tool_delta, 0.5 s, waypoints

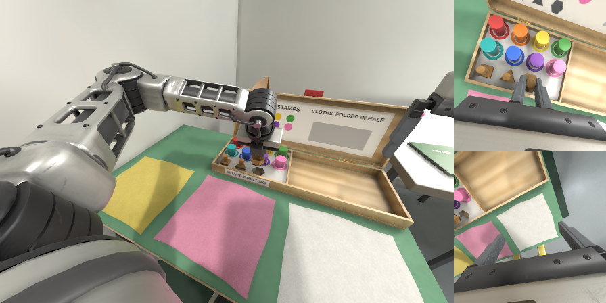R 332 153 180, 0 100 0, 81 0 -59, 110. L 102 291 397, 17 87 47, 94 0 -34, 19. Base. Head 36 36. Camera 402, 0 59 81, 100 0 0

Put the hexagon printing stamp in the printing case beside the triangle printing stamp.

R500500500 L484508527500500500494 B500500500 E500500
